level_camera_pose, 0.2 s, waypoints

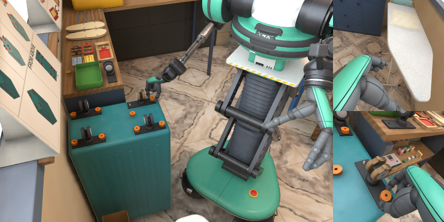R -86 836 1000, -16 97 -20, -79 0 62, 14, tips 16 24 125, 15 64 125, 7 44 66, -9 39 59, -22 40 53. L 261 459 381, -67 70 -23, -51 -21 84, 96, tips 15 12 123, 21 -106 124, 4 -106 125, -13 -107 122, -28 -104 102. Base. Camera 1568, -1 68 73, 100 2 0
R479709500484597480421500562014t500500500i500500500m500500500r500500500l500500500 L565615345433570477449479584096t500500500i500500500m500500500r500500500l500500500 B500500500

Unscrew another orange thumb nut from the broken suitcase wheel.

R479709499476597492466500594017t500498499i500502500
